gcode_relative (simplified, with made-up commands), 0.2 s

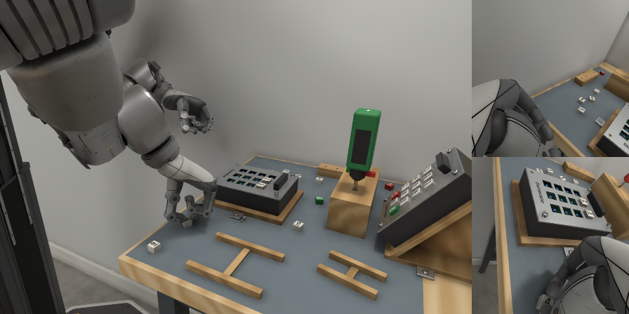R 353 -209 892, -15 -3 -99, 96 23 -15, 2, tips 18 38 122, 19 64 124, 7 47 78, -11 43 69. L 395 81 980, 21 -69 -69, -92 -38 9, 3, tips 17 -36 122, 18 -65 124, 7 -47 81, -11 -44 71. Base. Camera 361 -742 1230, 15 92 -36, 99 -16 1

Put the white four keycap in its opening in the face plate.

T1 G91 G1 X1.8 Y0.6 Z11.4 A-0.4 B0.3 C-1.3 S0.4
T1 M100 (thumb) 0.0 0.9 -0.2
T1 M100 (middle) 0.0 0.1 -1.9
T1 M100 (ring) 0.0 0.0 -1.4
T2 G91 G1 X0.0 Y0.0 Z0.0 A0.0 B0.0 C0.0 S3.6
